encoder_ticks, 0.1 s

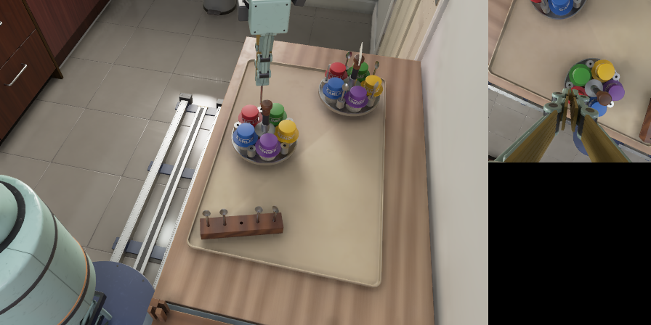R joints 41 34 110 -1 37 31, 563 -460 1008, -2 0 -100, -94 -33 2, 4. Torso joints 156. Camera -180 -590 1684, 57 13 -81, 23 -97 0
2510,2430,3305,2039,2467,2399,4,156

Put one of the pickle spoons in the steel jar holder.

2513,2438,3315,2045,2439,2391,0,156
